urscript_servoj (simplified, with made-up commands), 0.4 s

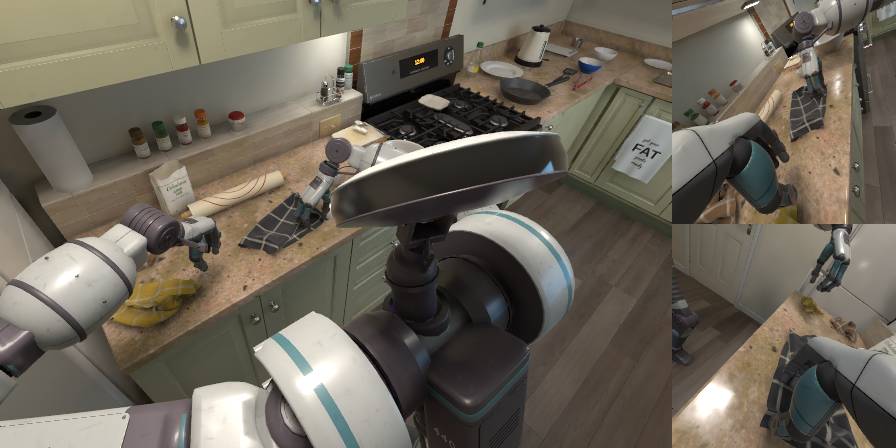R joints 71 50 -49 98 96 -80 -57, 666 -216 937, 0 -2 -100, -5 100 -2, 53, tips 21 21 153, 30 95 155, 6 95 155. L joints 114 66 -95 126 77 -52 19, 601 175 1058, 1 0 -100, -71 71 -1, 38, tips 21 -29 153, 30 -87 155, 6 -87 154. Torso joints 488. Base. Camera -66 287 1796, 55 -45 -71, -60 -80 4
right: servoj([1.2367, 0.8658, -0.8469, 1.7029, 1.6678, -1.3994, -0.9868])
right: rq_move(141)
right: set_thumb([0.021, 0.021, 0.153])
right: set_index([0.030, 0.095, 0.155])
right: set_middle([0.006, 0.095, 0.155])
left: servoj([1.9886, 1.1606, -1.6500, 2.2063, 1.3496, -0.8990, 0.3311])
left: rq_move(174)
left: set_thumb([0.021, -0.029, 0.153])
left: set_index([0.030, -0.087, 0.155])
left: set_middle([0.006, -0.087, 0.154])
set_torso([0.488])
set_base([0.000, 0.000, 0.0000])

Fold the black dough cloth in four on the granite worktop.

right: servoj([1.2299, 0.8624, -0.8487, 1.6929, 1.6641, -1.3946, -0.9976])
right: set_middle([0.006, 0.095, 0.154])
left: servoj([1.9885, 1.1583, -1.6500, 2.2035, 1.3506, -0.8992, 0.3303])
set_base([0.000, 0.000, 0.0002])
